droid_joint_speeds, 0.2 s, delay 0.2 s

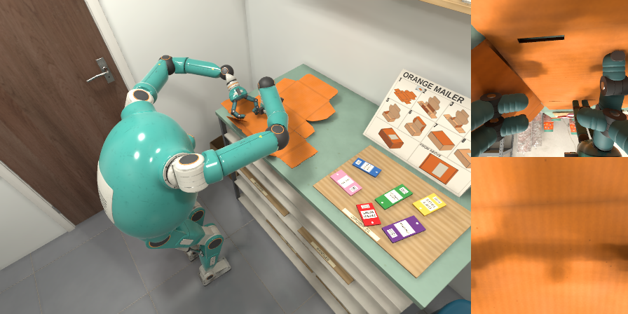R joints 103 32 -67 75 -98 93 -26, 556 -13 -4, 1 -2 -100, 0 -100 2, 126, tips 0 -104 125, 12 101 130, -12 101 129. L joints 87 69 -67 100 -49 50 23, 496 67 44, -7 -79 -61, 99 -13 6, 44, tips 0 34 129, 12 -27 130, -12 -27 131. Torso joints 410. Base. Camera -59 -838 979, 29 59 -75, 82 -56 -12

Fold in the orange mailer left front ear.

[-0.01, 0.00, 0.00, 0.00, 0.00, 0.00, 0.00, 0.00, 0.000, 0.000, 0.000, 0.000, 0.007, -0.001, 0.000, 0.000, 0.000, 0.00, 0.01, 0.02, -0.06, 0.03, 0.05, -0.05, 0.69, 0.000, 0.000, 0.000, 0.000, 0.000, 0.000, 0.000, 0.000, 0.000, 0.001, 0.000, -0.001, 0.00]
